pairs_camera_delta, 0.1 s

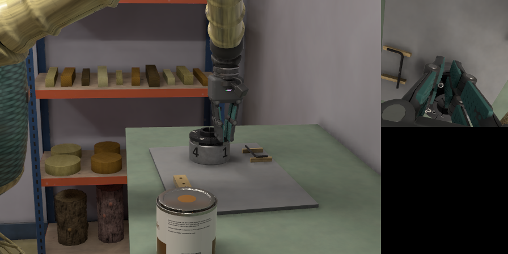R 87 14 1425, -1 96 28, -98 5 -21, 13. Base. Camera 517, 2 -96 -29

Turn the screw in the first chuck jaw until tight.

position x=+9 y=+0 z=+4 rotation rx=+0.5 ry=-24.6 rz=-6.8 | base forward=+0 left=+0 turn_left=+0.0
